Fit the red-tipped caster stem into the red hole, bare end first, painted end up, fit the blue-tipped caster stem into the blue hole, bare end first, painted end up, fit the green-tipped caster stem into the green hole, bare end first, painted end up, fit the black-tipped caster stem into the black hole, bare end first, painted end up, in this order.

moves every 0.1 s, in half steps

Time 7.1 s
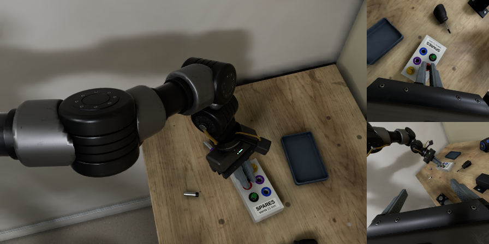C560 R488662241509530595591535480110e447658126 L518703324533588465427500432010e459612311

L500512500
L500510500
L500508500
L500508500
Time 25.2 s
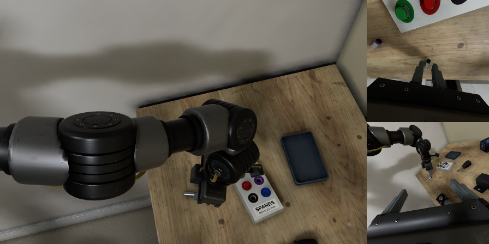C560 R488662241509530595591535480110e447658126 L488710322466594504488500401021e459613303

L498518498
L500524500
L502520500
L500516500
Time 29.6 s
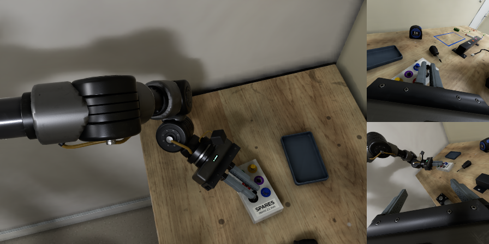C560 R488662241509530595591535480110e447658126 L520699317577535446443500418010e457622326

L500512498e497520492
L500512500e498518494
L500512500500500498500e498518494
L500512500
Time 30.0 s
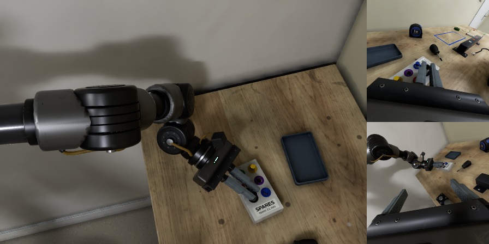C560 R488662241509530595591535480110e447658126 L520701316577535446443500418010e457625325

L498512500
L500510500
L500508500e498514494
hold
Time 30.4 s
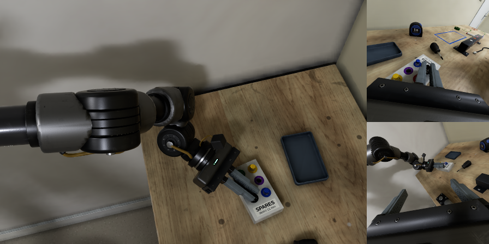C560 R488662241509530595591535480110e447658126 L520704316577534446443500418010e456627325

L498502500
hold
hold
L500500500500500500510
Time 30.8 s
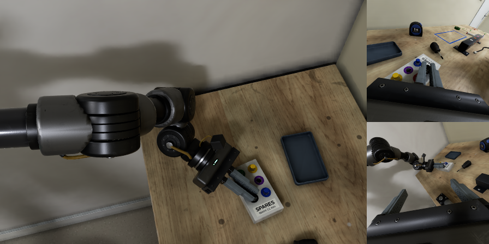C560 R488662241509530595591535480110e447658126 L520704316577534446443500418010e456628324

L500500500500500502509
hold
L500498500500500500500
L500498500
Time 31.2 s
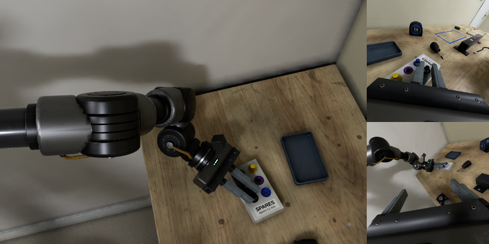C560 R488662241509530595591535480110e447658126 L520704316577535446443500418019e456628324

L500484500
L500472500502500502500
L498466502509500515500
L494470502520502531500
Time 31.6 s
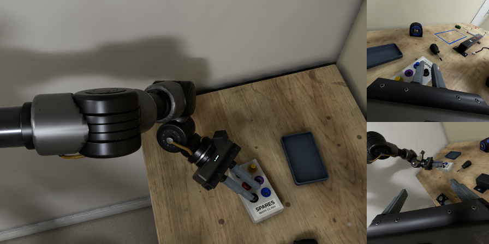C560 R488662241509530595591535480110e447658126 L520700317575539447443500418019e458622321

L490470505529502540500
L485470509531500546531
L479468516533500548500
L475470520533500548500
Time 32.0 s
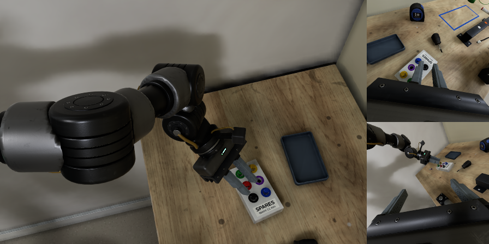C560 R488662241509530595591535480110e447658126 L517693319556572459442500419030e459605306

L475472520533500544500e492444444
L477476518529500540500e492444469
L483482513520500531500e493454488
L489488509513500519500e496470496
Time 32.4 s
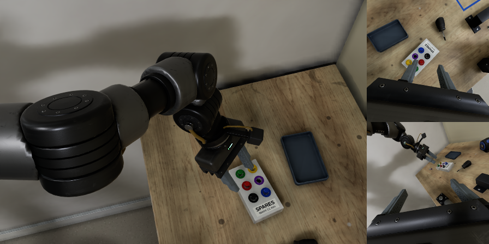C560 R488662241509530595591535480110e447658126 L513689322537589473442499418050e458595299

L492494505507500510500e498486496
Le498492496
hold
L500500500
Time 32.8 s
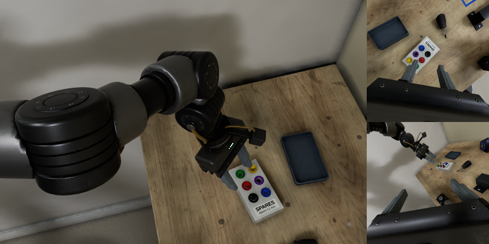C560 R488662241509530595591535480110e447658126 L512688322534591475442500418050e457593299

hold
hold
hold
hold
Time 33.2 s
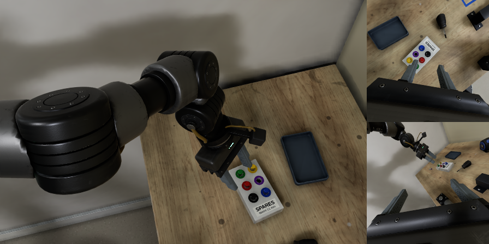C560 R488662241509530595591535480110e447658126 L512688322534591475442500418050e457593299

hold
hold
hold
hold
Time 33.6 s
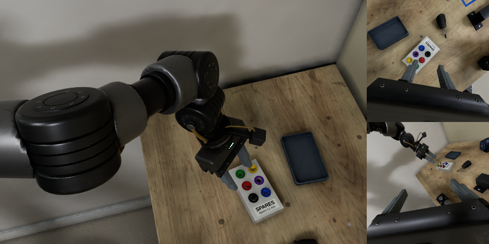C560 R488662241509530595591535480110e447658126 L512688322534591475442500418050e457593299

done
